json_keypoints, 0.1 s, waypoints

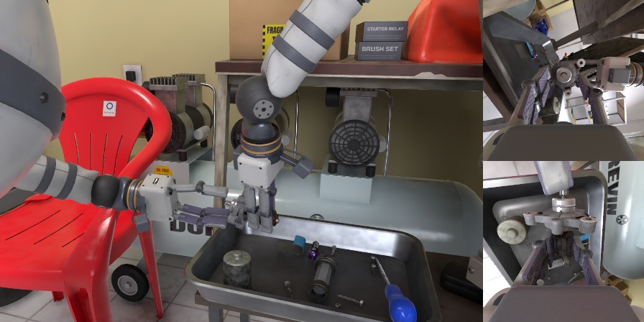R 407 -200 119, 32 2 -95, 93 -20 31, 30. L 414 -108 122, 12 -99 -5, -29 -9 95, 54. Camera -196 -334 411, 92 27 -30, 28 -96 0
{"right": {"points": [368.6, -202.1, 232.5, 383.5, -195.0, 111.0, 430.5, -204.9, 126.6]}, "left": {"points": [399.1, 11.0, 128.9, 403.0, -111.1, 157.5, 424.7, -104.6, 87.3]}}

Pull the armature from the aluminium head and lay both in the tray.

{"right": {"points": [368.4, -202.3, 233.4, 388.0, -195.8, 113.5, 425.9, -203.9, 126.1]}, "left": {"points": [400.6, 0.6, 129.7, 404.5, -121.7, 157.5, 426.5, -114.7, 87.5]}}
